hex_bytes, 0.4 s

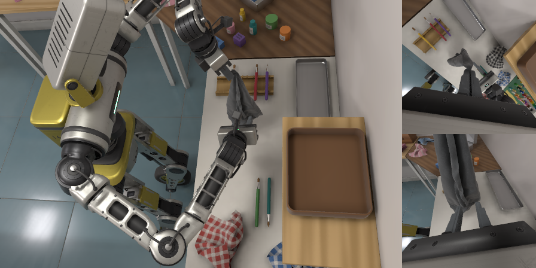R -40 1015 566, 19 57 80, 98 -17 -11, 30. L -69 836 622, 34 94 -4, 45 -20 -87, 2. Base. Camera 1222, -15 88 46, 98 17 0

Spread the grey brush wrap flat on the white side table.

8187FD90580D81A810B9A800800800800800800F58800800800
